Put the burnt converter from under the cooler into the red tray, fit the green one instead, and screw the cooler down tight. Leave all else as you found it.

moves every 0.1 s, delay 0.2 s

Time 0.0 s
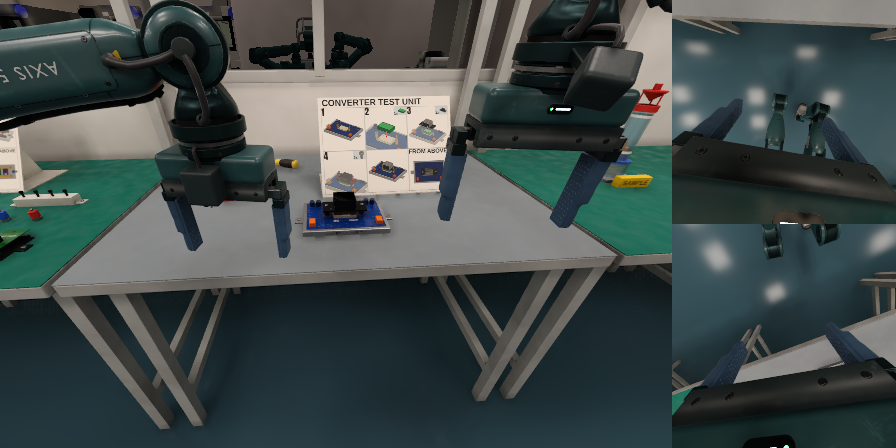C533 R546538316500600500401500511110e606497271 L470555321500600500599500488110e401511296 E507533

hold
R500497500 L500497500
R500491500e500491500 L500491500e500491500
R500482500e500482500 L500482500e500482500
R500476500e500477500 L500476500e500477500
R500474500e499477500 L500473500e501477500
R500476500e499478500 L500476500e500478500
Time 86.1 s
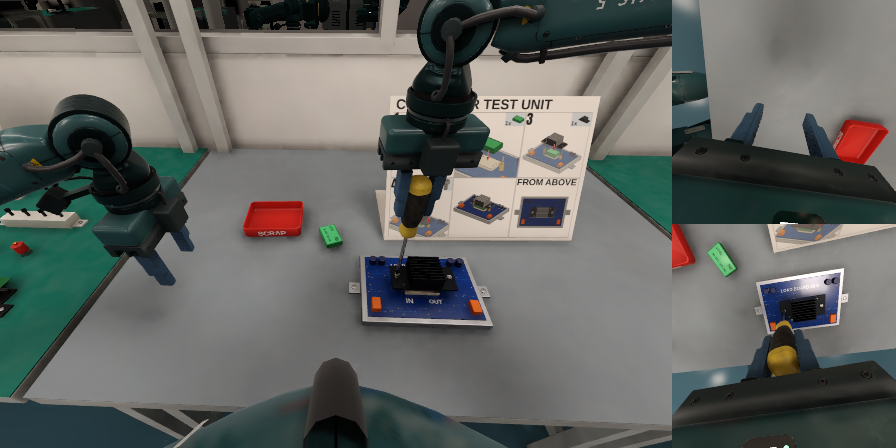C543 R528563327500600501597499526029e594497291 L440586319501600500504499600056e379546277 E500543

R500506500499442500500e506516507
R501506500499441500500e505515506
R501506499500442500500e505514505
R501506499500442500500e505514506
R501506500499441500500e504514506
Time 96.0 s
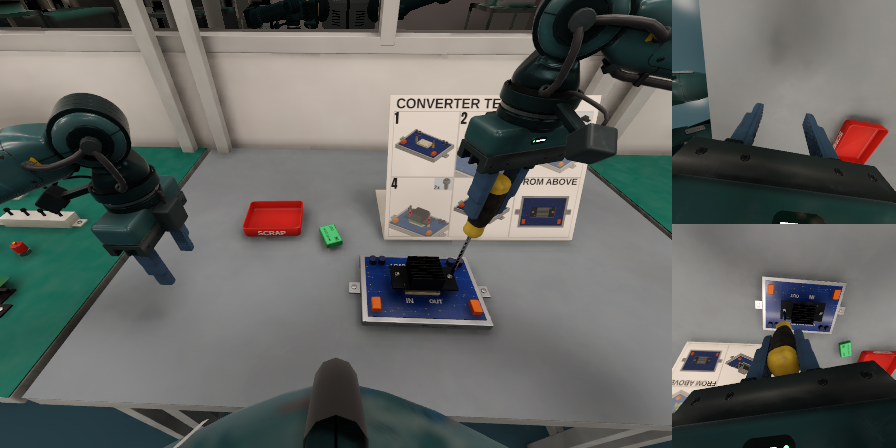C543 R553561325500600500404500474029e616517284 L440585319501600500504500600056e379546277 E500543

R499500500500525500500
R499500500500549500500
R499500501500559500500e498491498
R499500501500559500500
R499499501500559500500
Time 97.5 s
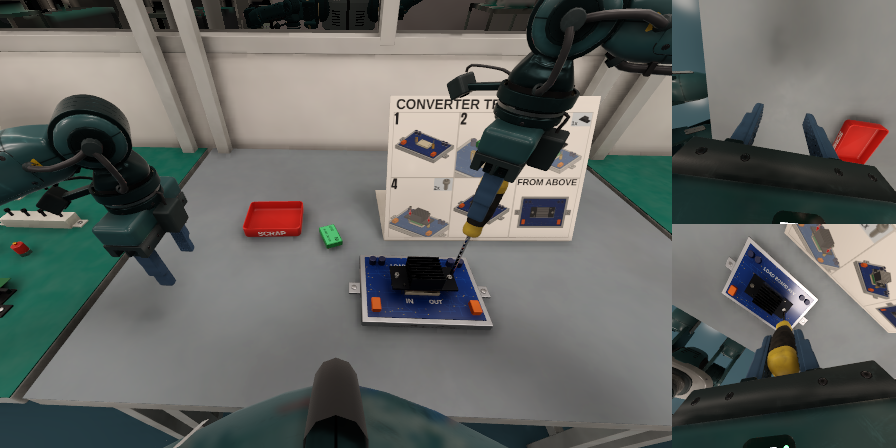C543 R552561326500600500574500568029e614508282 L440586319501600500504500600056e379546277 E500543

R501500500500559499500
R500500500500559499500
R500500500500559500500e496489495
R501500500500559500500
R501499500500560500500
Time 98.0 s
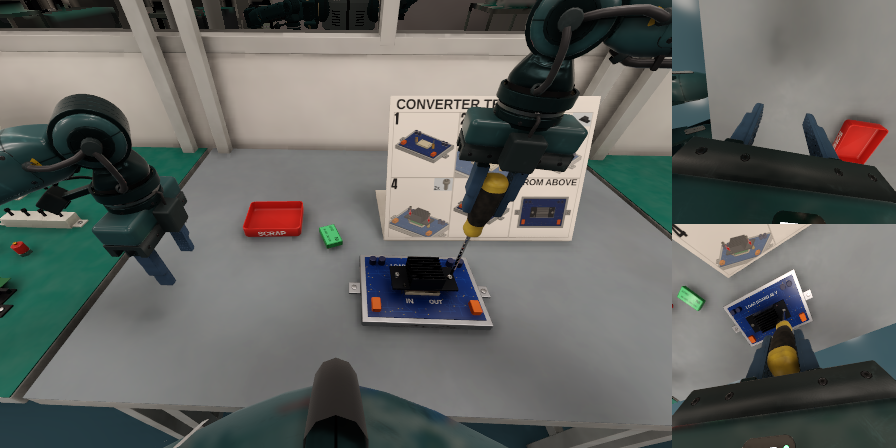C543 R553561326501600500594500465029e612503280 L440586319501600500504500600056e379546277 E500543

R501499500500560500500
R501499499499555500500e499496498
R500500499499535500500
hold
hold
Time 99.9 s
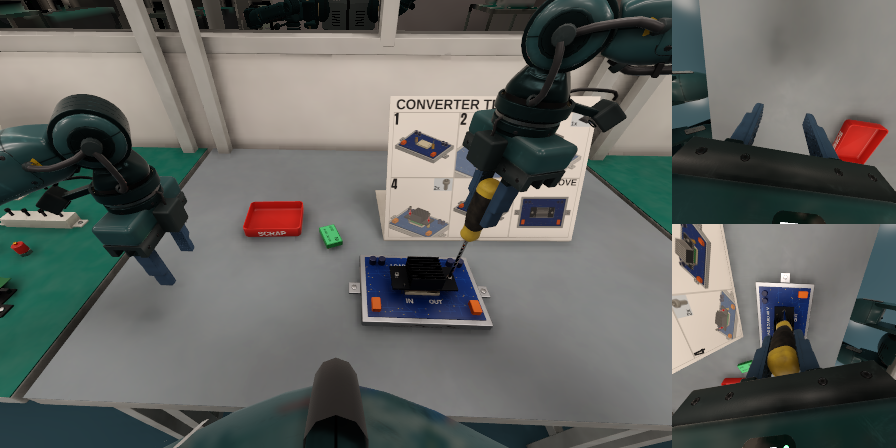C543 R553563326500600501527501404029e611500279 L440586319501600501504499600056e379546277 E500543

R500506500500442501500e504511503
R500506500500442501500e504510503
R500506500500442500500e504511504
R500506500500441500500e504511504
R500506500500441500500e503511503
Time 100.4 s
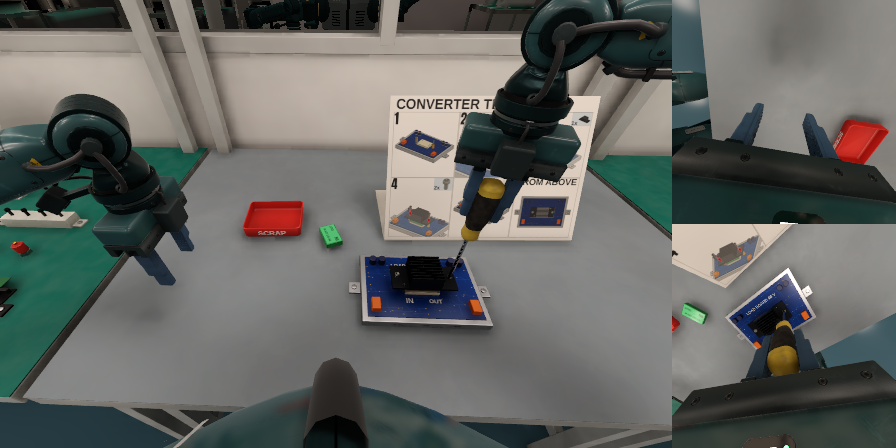C543 R552563326500600501596500471029e613505281 L440586319501600500504499600056e379546277 E500543

R500506500500442500500e503511503
R500506500500441500500e503511503
R501506500500441500500e503510503
R501506499500441500500e504510502
R501506499500442500500e503509502
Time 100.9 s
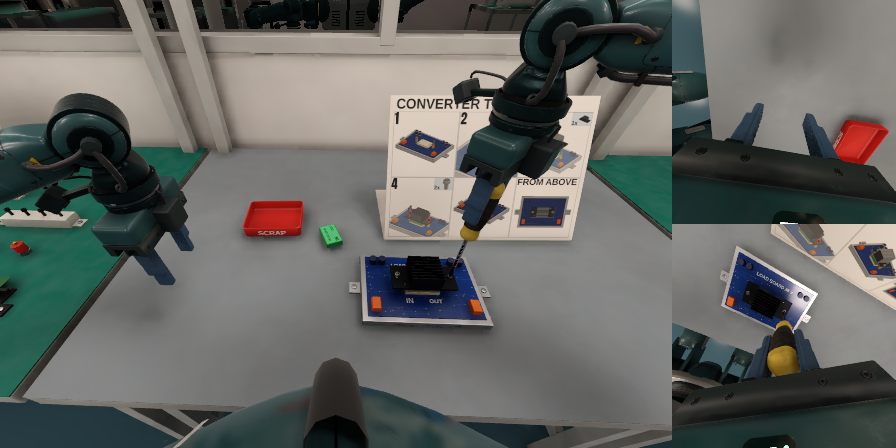C543 R552563326501600501571499570029e614509283 L440585319501600500504499600056e379546277 E500543

R501506500500441500500e503509502
R501506500499441500500e503509502
R501506500500441500500e502509502
R501506499500441500500e503509501
R501506499500441500500
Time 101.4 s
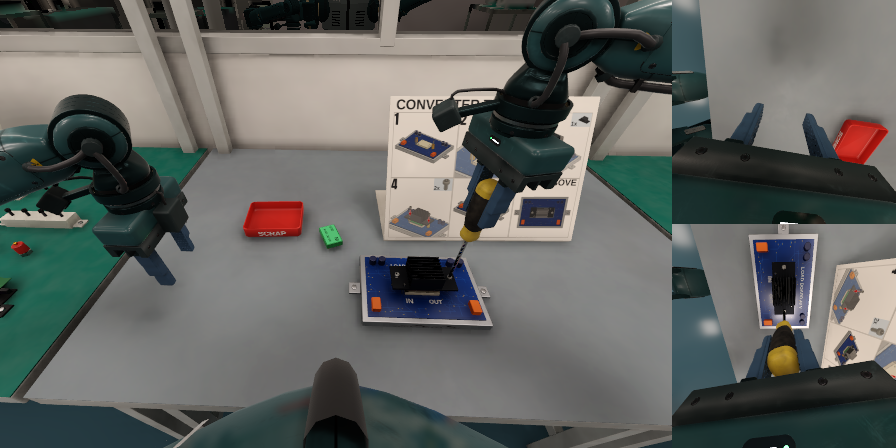C543 R552563326500600501471500596029e615514284 L440586319501600501504499600056e379546277 E500543

R501506500500441500500
R501506500499442500500
R501506500499441500500e501507502
R501504500500445500500e502505500
R501498500500465500500
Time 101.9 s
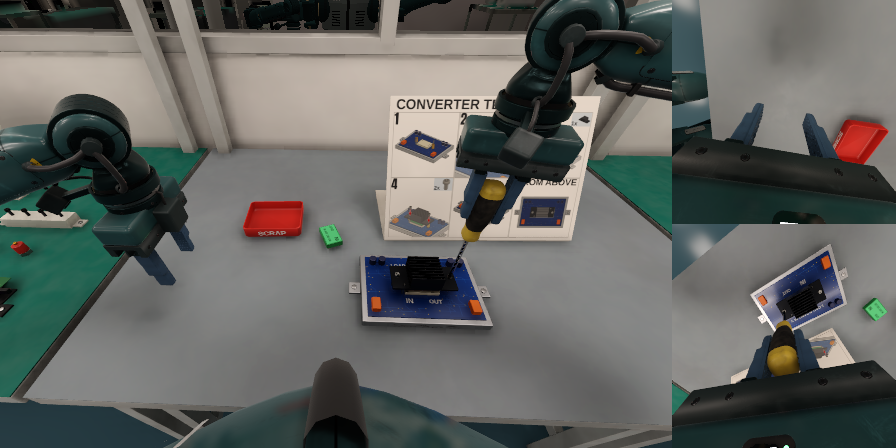C543 R552563325500600501400500509029e616518285 L440586319501600501504499600056e379546277 E500543

R501492500499491500500
R500491500500522500500
R499495500500546500500
R499499500500557500500e498491498
R499500500500559500500
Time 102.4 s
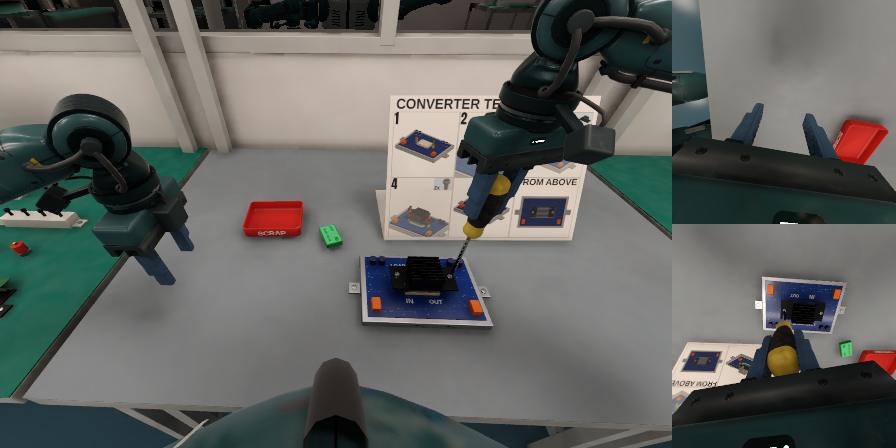C543 R552561325500600501400500492029e616517285 L440586319501600500504500600056e379546277 E500543

R499499500500559500500
R499500501500559500500e499492497
R500500501500559500500
R500499501500560500500
R500500501500559500500e499491497
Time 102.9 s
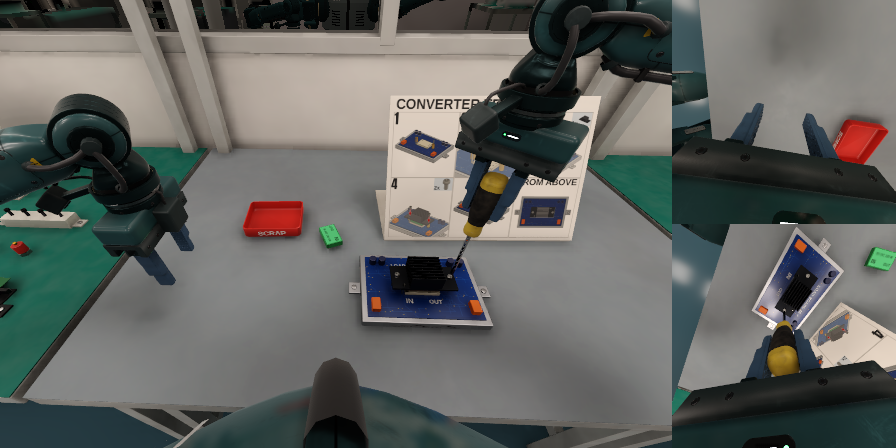C543 R552561325500600500438500578029e615514284 L440585319501600500504500600056e379546277 E500543

R500500501500559500500
R500500501501559500500
R500500501500560500500e498491496
R500500500500559500500
R500499500500559500500
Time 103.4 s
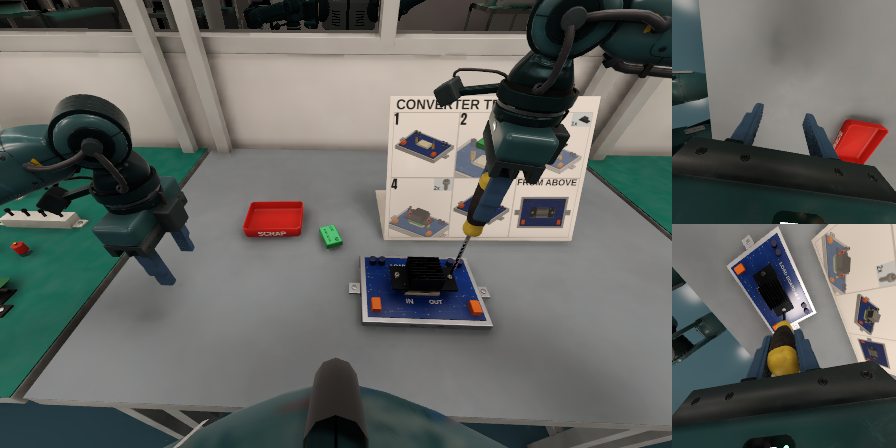C543 R552561326500600500542499591029e614510282 L440586319501600500504500600056e379546277 E500543

R501500500500559500500e497490496
R501500501500560500500
R501500501500560500500
R501500500500559500500e496489496
R501499500500559500500
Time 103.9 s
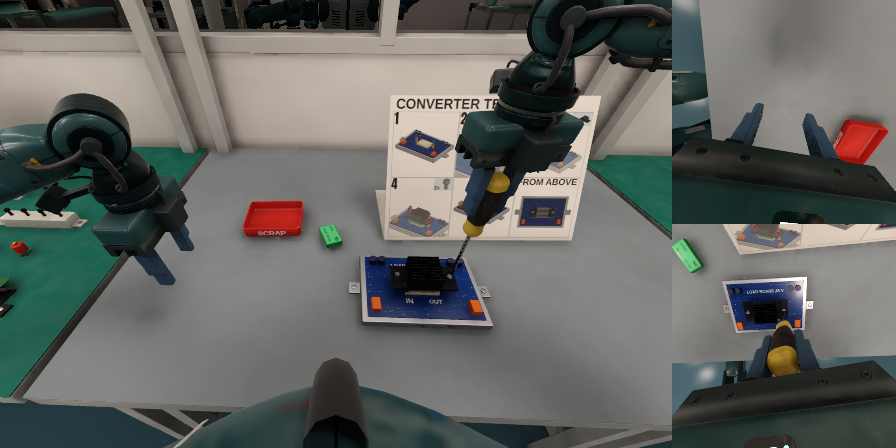C543 R552561326500600501600500492029e613504280 L440585319501600500504500600056e379546277 E500543

R500499500500560500500
R500500499499559500500e494488496
R500500499499555500500
R500499500500535500500
R500500500500513500500
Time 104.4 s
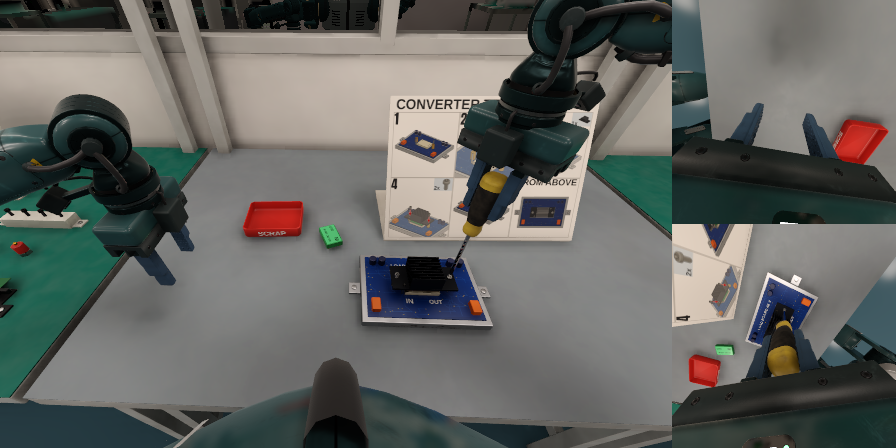C543 R553561326500600501548501412029e611499278 L440586319501600500504500600056e379546277 E500543

hold
hold
hold
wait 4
R500505500500496500500
R500510500500491499500
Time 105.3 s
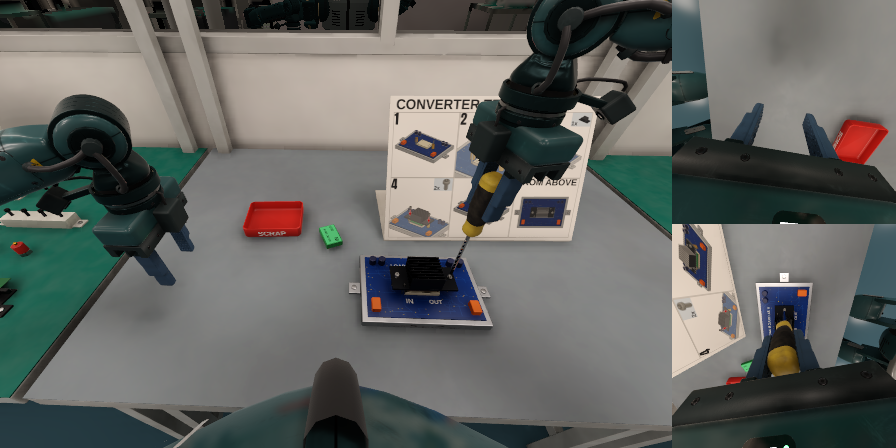C543 R553561326500600500519500402029e610497277 L440586319501600500504500600056e379546277 E500543

R500509500500487499500
R500506500500481500500
R500506501500465500500
R500506501500450500500e504510504
R500506501500444500500e504510503
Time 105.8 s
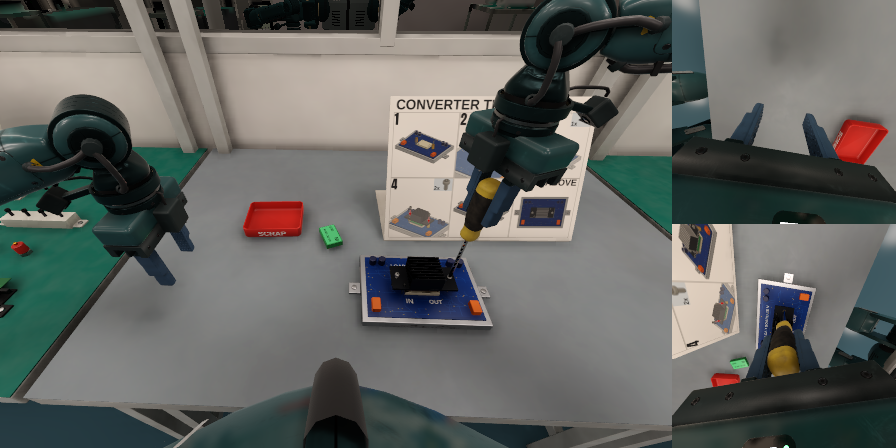C543 R553563326501600501544500410029e611500279 L440586319501600501504499600056e379546277 E500543

R500506500500442500500e504511504
R500506500500441500500e505512504
R500506500500442501500e505513504
R500506500500442500500e504512504
R500506500500441500500e503511504
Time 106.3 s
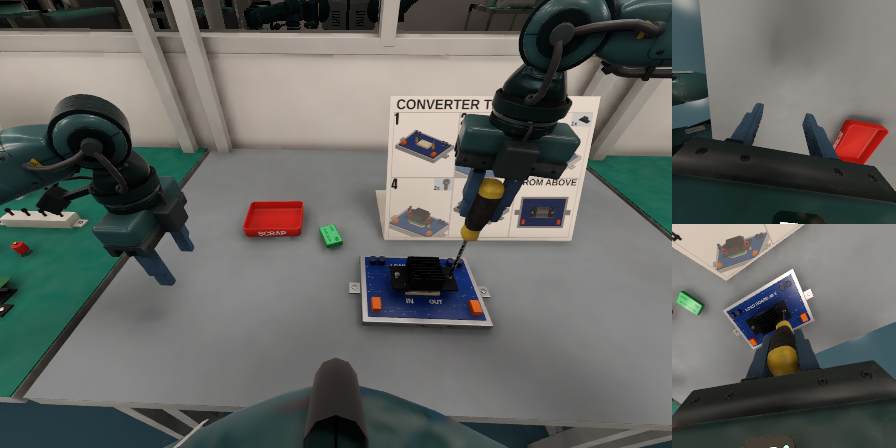C543 R552563326501600501598499482029e612504281 L440586319501600501504499600056e379546277 E500543

R500506500499441500500e504510503
R501506500500441500500e503510503
R501506499500442500500e504512503
R501506499500442500500e503511503
R501505499500441500500e502509503
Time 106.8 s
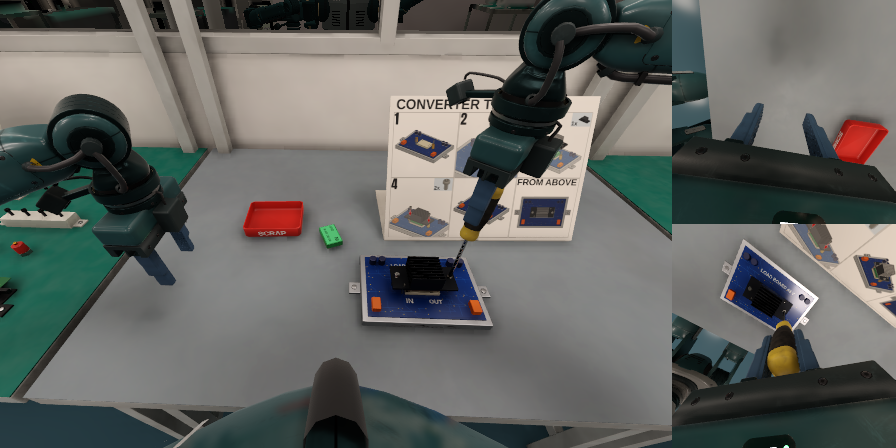C543 R552563326500600501554499584029e614510283 L440586319501600501504499600056e379546277 E500543

R501505500499441500500e502509503
R501505500499441500500e502509503
R501505499500441500500e502509502
R501505499500442500500e502509502
R501505499500441499500e502509502
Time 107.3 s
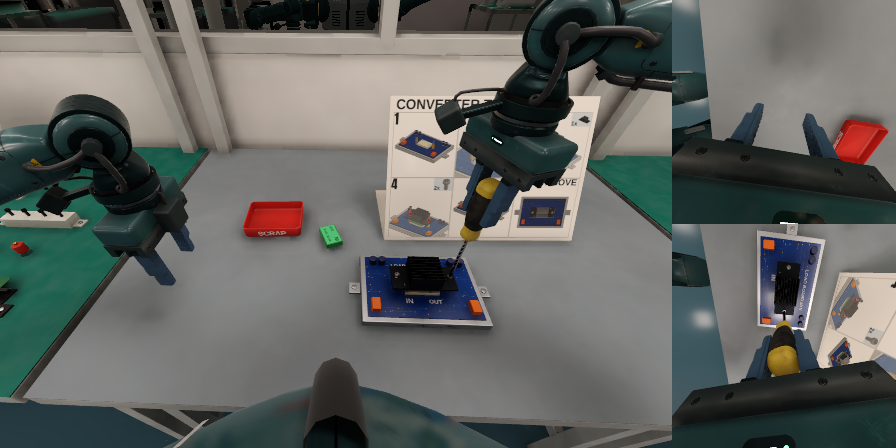C543 R552563326500600500460500592029e615513284 L440586319501600500504499600056e379546277 E500543

R501505500500441499500e502508502
R501505500500441500500e502508502
R501505500499441500500e502508502
R501504500499445499500e501507502
R501497500500465499500
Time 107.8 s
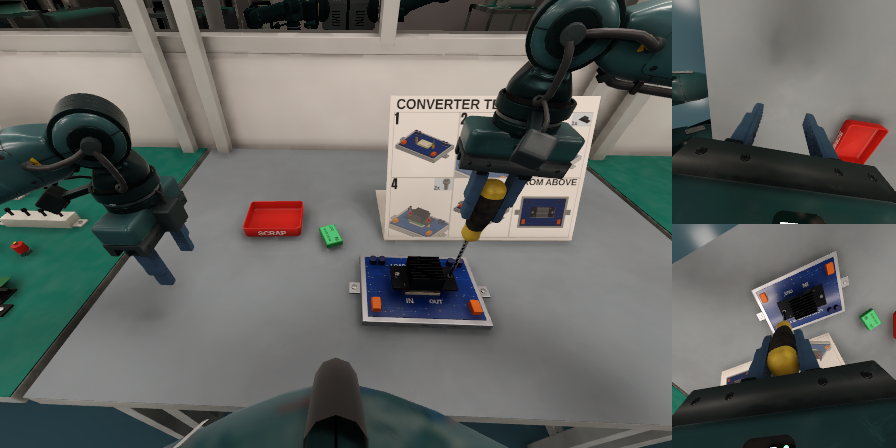C543 R552563325500600501400500498029e616517285 L440586319501600501504499600056e379546277 E500543

R501491500500491500500
R500490500500522500500
R499495500500546500500e498492499
R499500500500558500500e498491498
R499500500500559500500
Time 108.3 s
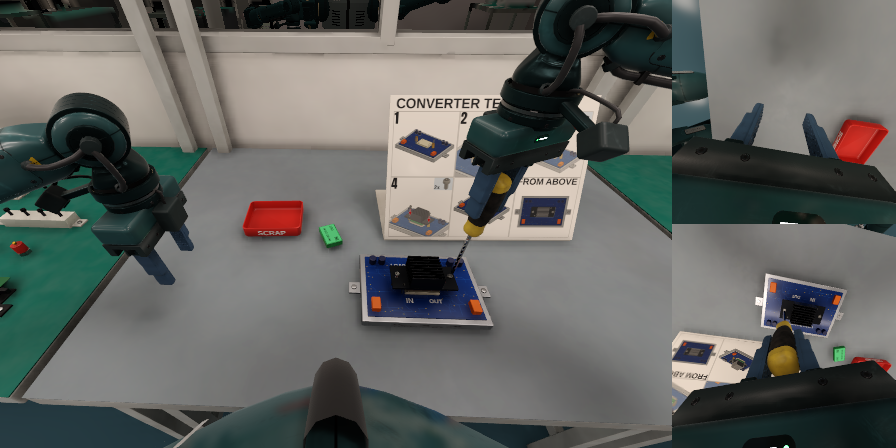C543 R552560325500600501404500471029e616517285 L440585319501600500504500600056e379546277 E500543

R499500500500559500500
R499499501500559500500e499491497
R499500501500560501500
R499500501501560500500
R500500501500560500500e498491497
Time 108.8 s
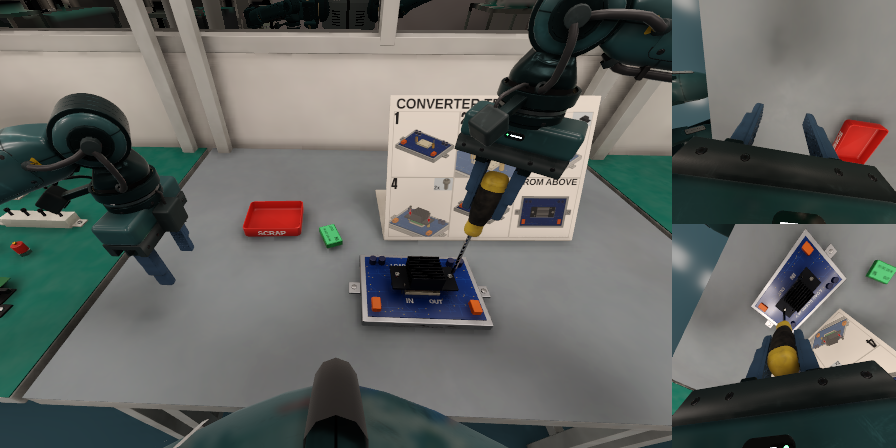C543 R552560325501600500429501571029e615513284 L440585319501600500504500600056e379546277 E500543

R500499501500560500500
R500500500500559500500
R500500501501558500500e498491496
R500500501501559500500
R501500500500559500500
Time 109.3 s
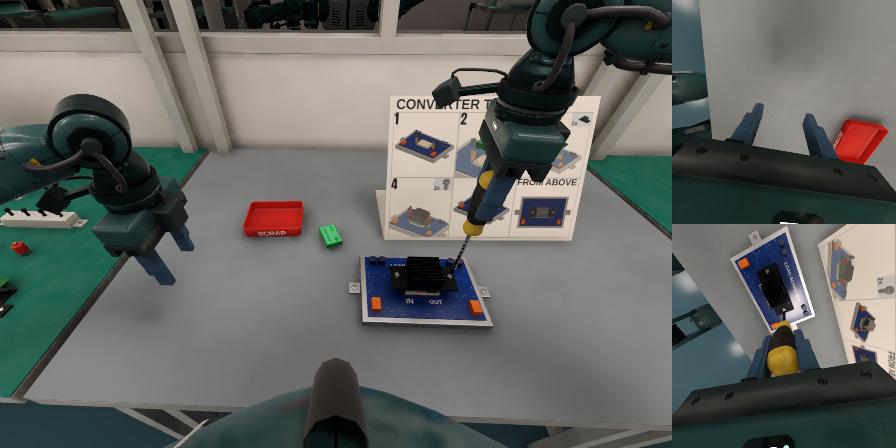C543 R552560326500600500532500595029e614509282 L440586319501600500504500600056e379546277 E500543

R501500500500560500500e496489496
R501500501500560500500
R500499501500560500500
R501500500500560500500e495489496
R501500500500560500500
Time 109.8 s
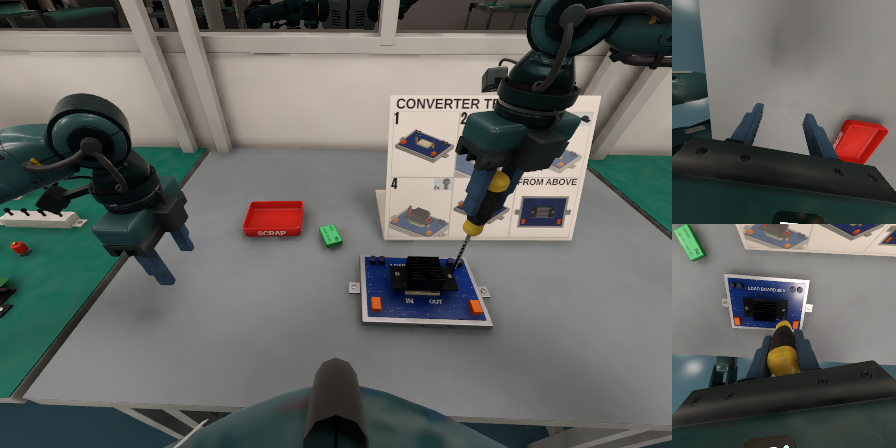C543 R552560326500600501599499515029e613504280 L440585319501600500504500600056e379546277 E500543

R500499499500559500500
R500500500500559500500
R501500500499555500500e498495498
R501500499499535500500
R501500500500513500500
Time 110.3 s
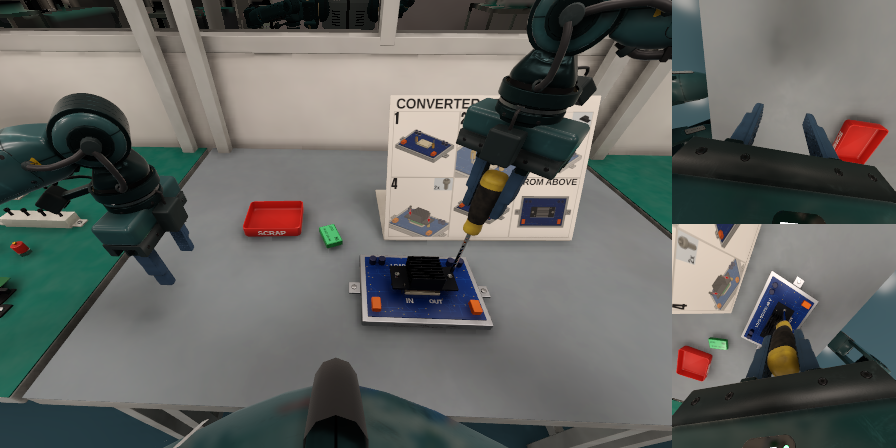C543 R553560326500600501558501418029e610498278 L440585319501600500504500600056e379546277 E500543

hold
hold
R500499500500500500500
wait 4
R499502500500509500500
R499505500500517500500
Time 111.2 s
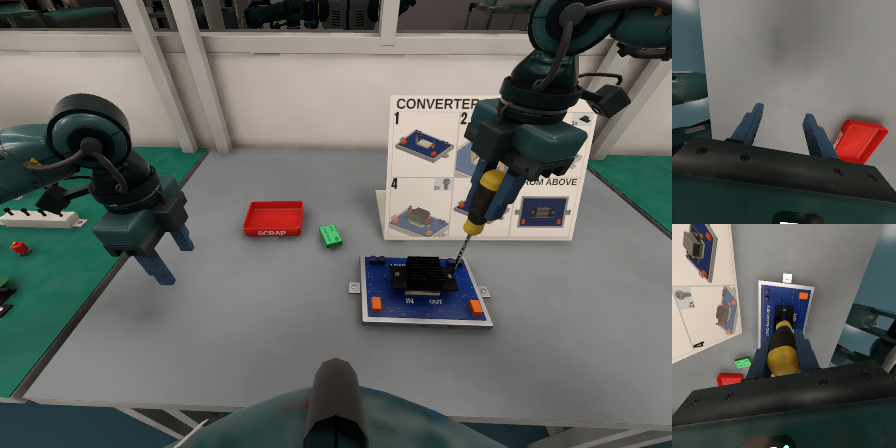C543 R553560326500600500530500404029e610498277 L440585319501600500504500600056e379546277 E500543

R499506499500513500500
R500507499500504500500
R500507500500493500500
R500506501500482500500
R500506501500465500500
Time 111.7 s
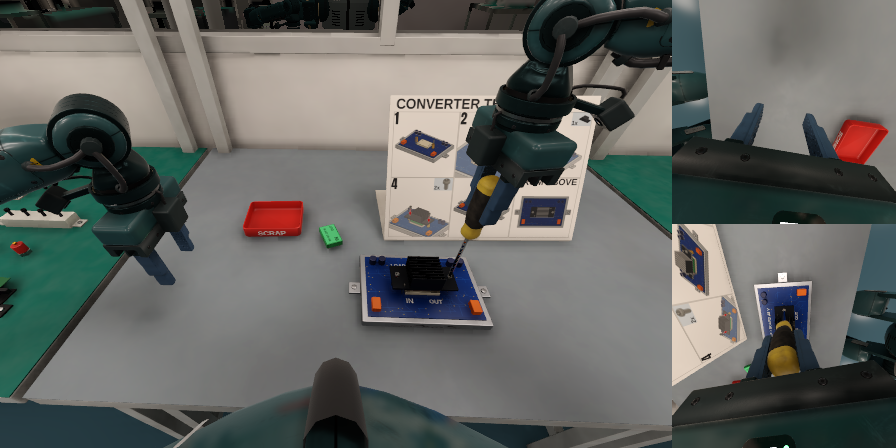C543 R553563326501600501515501401029e610498278 L440585319501600500504500600056e379546277 E500543

R500506501500450501500
R500505501500443501500
R500505501500442500500e504511505
R500505501500441500500e503510504
R500505500500441500500e504511504
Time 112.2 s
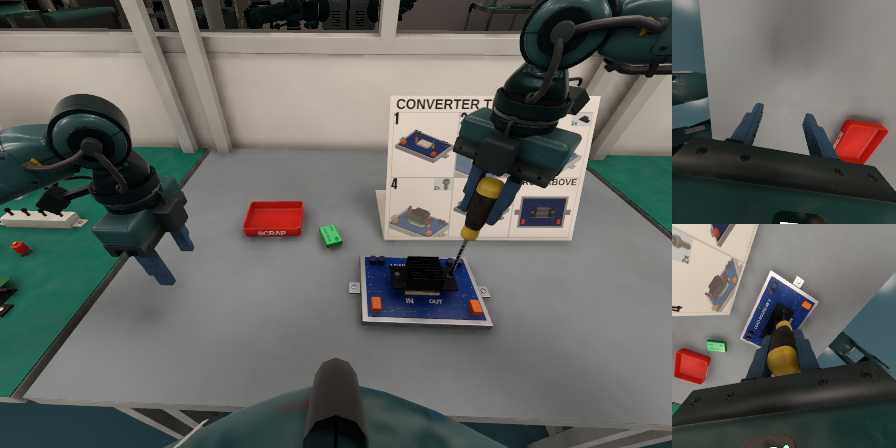C543 R552563326501600500580500440029e612503280 L440586319501600501504499600056e379546277 E500543

R500505500500441501500e503511504
R500505500500441500500
R500505500500441500500
R500505500500442500500
R500505500500442501500e502509503
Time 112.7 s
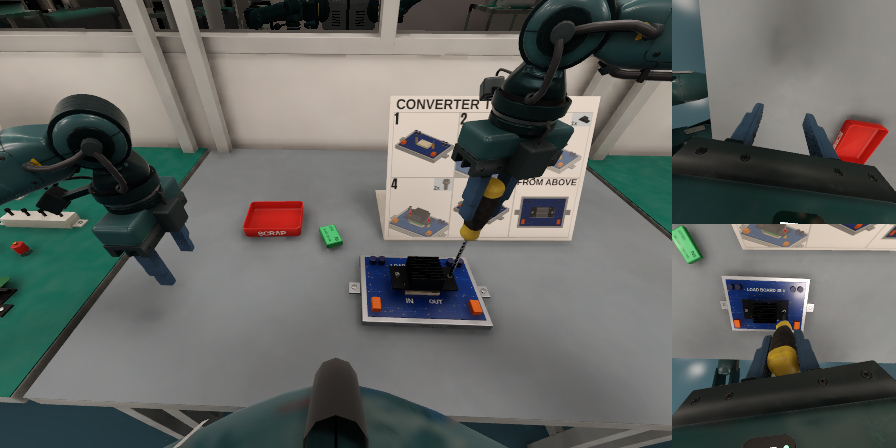C543 R552563326501600501594499533029e613507282 L440586319501600501504499600056e379546277 E500543

R500505500500441500500e503508502
R500505499500441500500e503509502
R501505499500441500500e503510502
R501505499499440500500e503510502
R501505500499441500500e503509502
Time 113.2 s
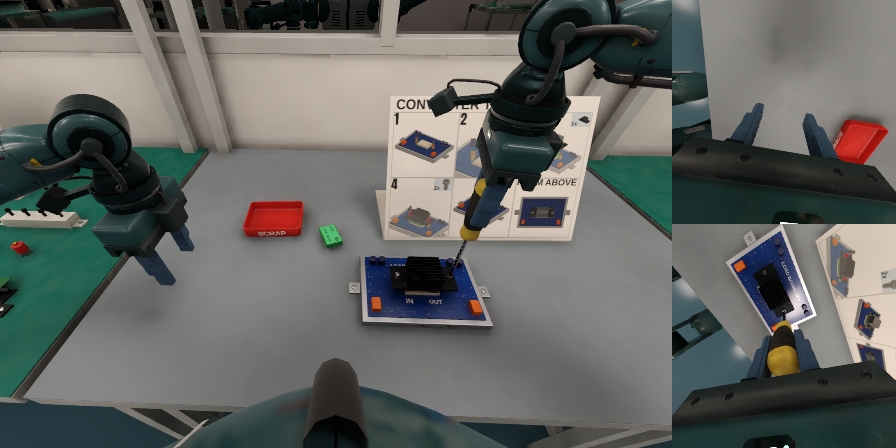C543 R552563326501600501517499599029e614511283 L440586319501600501504499600056e379546277 E500543

R501505500499442500500e503509502
R501505499499441500500e503510502
R501505499500441500500e503509501
R501505500499441500500e502509502
R501505500499440500500e502509502
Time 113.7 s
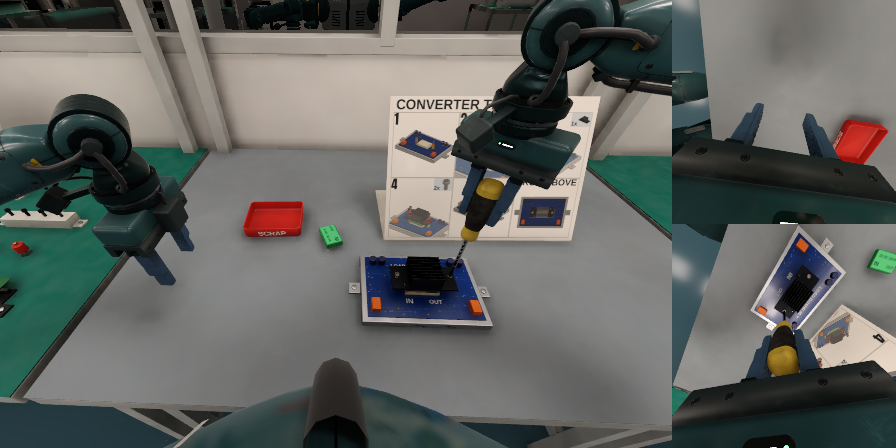C543 R552563325501600501415500552029e616516285 L440586319501600501504499600056e379546277 E500543

R501504500499445500500e502507501
R501497500499465500500
R501491500499490500500
R500490500500521500500
R499495500501546500500
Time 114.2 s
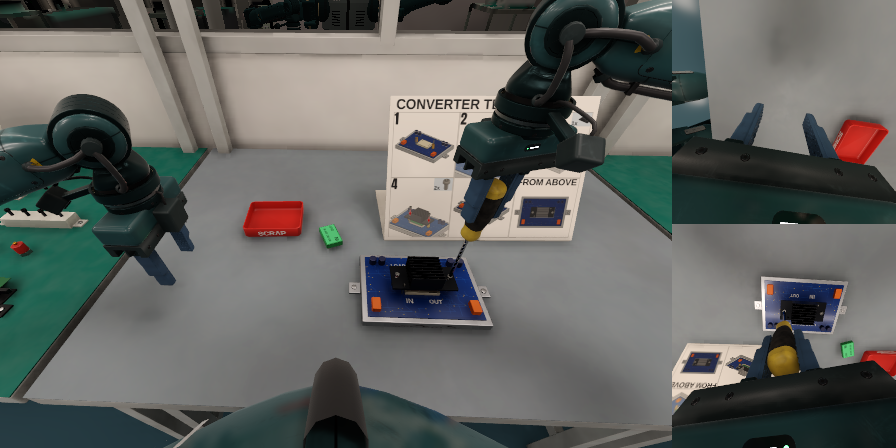C543 R552562325501600500404501471029e616518285 L440586319501600500504500600056e379546277 E500543

R499499500500557500500e499491497
R499500500500559500500
R499500501501560500500
R499500501500559500500e499492497
R500500500500559501500
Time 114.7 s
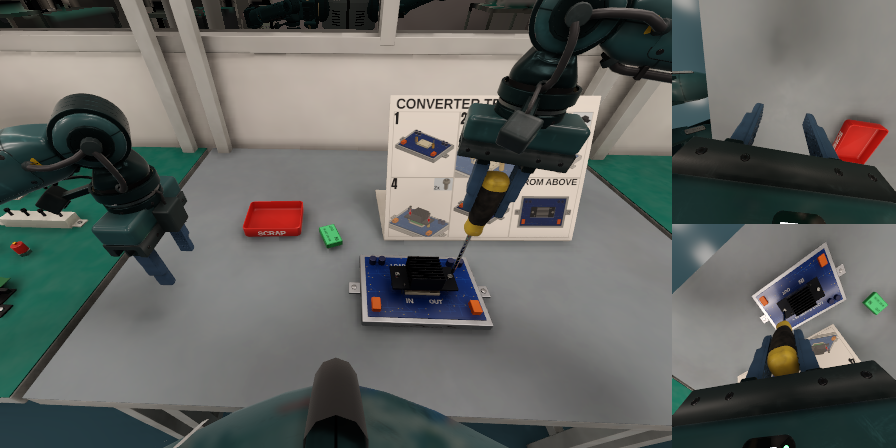C543 R552560325501600500411501546029e615514284 L440585319501600500504500600056e379546277 E500543

R500499501501559500500
R500500501500559500500e498491497
R500500501500560500500
R500500501500560500500
R500500501500559500500e497490497
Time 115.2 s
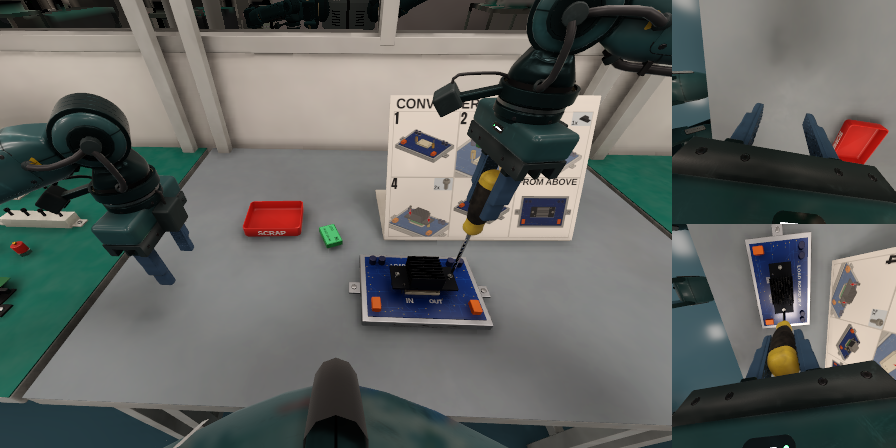C543 R552560326501600500501500600029e614510283 L440585319501600500504500600056e379546277 E500543

R500500501500559500500
R500499500500559499500
R501500500500559499500e497490496
R501500501501559500500
R501500500501560500500
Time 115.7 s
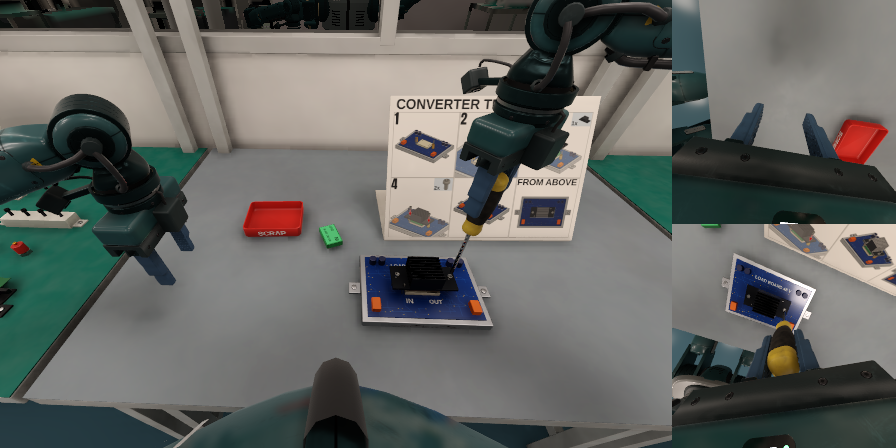C543 R552560326501600500594499534029e612505281 L440586319501600500504500600056e379546277 E500543

R501500500500560500500e496488495
R501500500499559500500
R500499500500559500500
R500500499500560499500
R500500499500555499500e498496498
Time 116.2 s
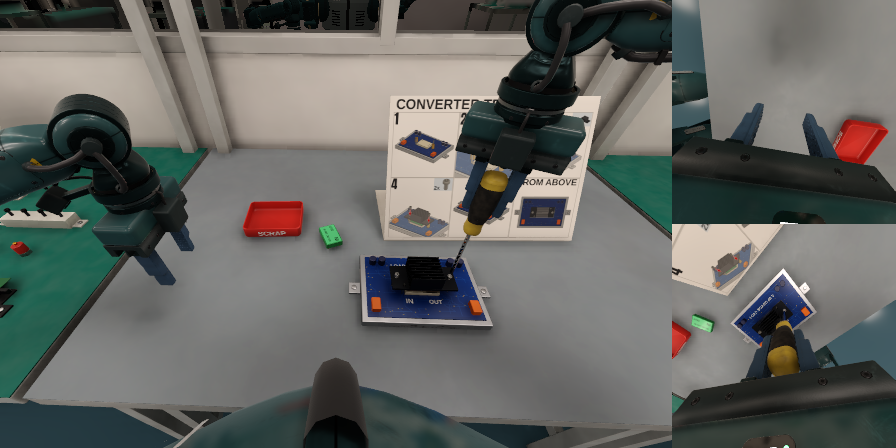C543 R553560326500600500573500431029e611499278 L440586319501600500504500600056e379546277 E500543

R500499500500535500500
hold
R501500500500502500500
hold
R500500500
